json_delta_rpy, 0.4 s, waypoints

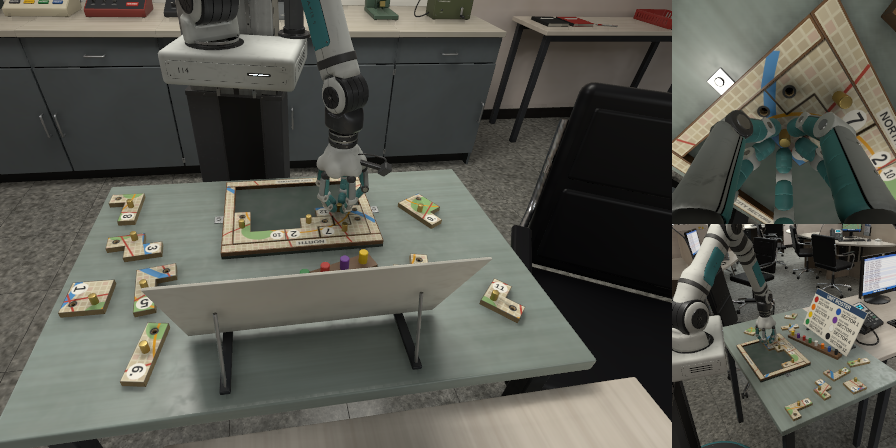R 384 350 41, 1 1 -100, 17 -98 -1, 23, tips 0 -19 146, 18 -5 146, 12 17 146, -11 16 146, -17 -5 146. Base. Camera 1134 364 568, -79 -2 -62, -6 100 4

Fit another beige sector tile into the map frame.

{"arm": {"position": {"x": -2.3, "y": 15.3, "z": 31.5}, "rotation": {"roll": 0.0, "pitch": 0.0, "yaw": 2.4}, "grip": 0.19, "thumb": {"thumb_x": 0.0, "thumb_y": -4.2, "thumb_z": 0.9}, "index": {"index_x": 3.7, "index_y": -1.4, "index_z": 0.3}, "middle": {"middle_x": 1.9, "middle_y": 2.5, "middle_z": 1.2}, "ring": {"ring_x": -2.0, "ring_y": 2.9, "ring_z": 1.0}, "little": {"little_x": -5.0, "little_y": -2.0, "little_z": 1.0}}, "base": {"forward": -0.1, "left": -0.2, "turn_left": 0.0}}
